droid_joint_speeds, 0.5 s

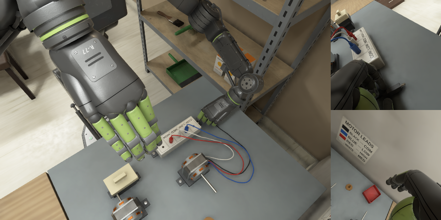R joints 100 34 -59 89 -113 103 -134, 548 -176 458, 0 0 -100, 100 0 0, 96, tips 15 -12 123, 21 106 124, 4 106 125, -13 107 122, -28 104 102. L joints 54 23 -58 47 94 -86 -86, 495 166 -4, -18 3 -98, 20 98 0, 8, tips 18 -31 107, 18 -64 108, 7 -44 74, -10 -40 66, -21 -39 60. Torso joints 465. Base. Camera 719 -254 754, -40 36 -84, 69 73 -2

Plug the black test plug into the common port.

[0.00, 0.00, 0.00, 0.00, 0.00, 0.00, 0.00, 0.00, 0.000, 0.000, 0.000, 0.000, 0.000, 0.000, 0.000, 0.000, 0.000, 0.000, 0.000, 0.000, 0.000, 0.000, 0.000, 0.00, 0.00, 0.00, 0.00, 0.00, 0.00, 0.00, 1.00, -0.002, -0.010, -0.001, 0.003, 0.017, 0.000, 0.000, 0.000, 0.000, 0.000, 0.000, 0.000, 0.000, 0.000, 0.000, 0.000, 0.000, 0.000, 0.000]
